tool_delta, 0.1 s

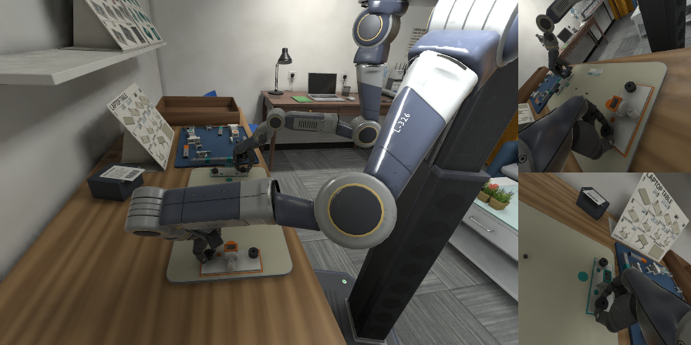R -38 463 812, 1 100 -1, -98 1 20, 11, tips 16 29 124, 15 64 126, 6 45 63, -11 43 56, -22 41 51. L -97 463 391, 0 100 0, -43 0 -90, 9, tips 16 -30 124, 16 -64 125, 6 -45 63, -10 -43 56, -22 -42 51. Base. Camera 1298, 3 51 86, 100 -5 0

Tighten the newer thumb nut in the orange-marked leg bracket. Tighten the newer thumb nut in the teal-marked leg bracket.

R501499501500499534489t500506499i501491498m500500500r500500500l501500501 L500499501500500534491t499495499i501507498m500501501r500500500l500500500 B500500500
